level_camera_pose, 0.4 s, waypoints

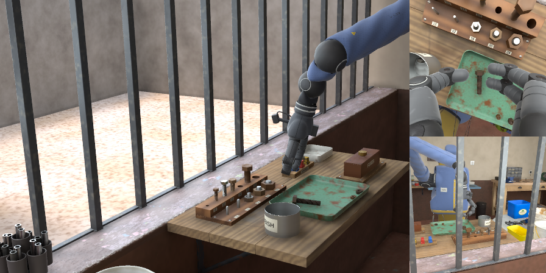R 220 573 1658, -25 97 5, 30 3 95, 32, tips 0 -28 158, 15 26 160, -15 27 160. Base. Camera 684, -1 27 96, 100 4 0
R555643664475597505530503595032t500500500i500500500m500500500 B500500500

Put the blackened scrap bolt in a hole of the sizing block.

R563662664500600500542500591032
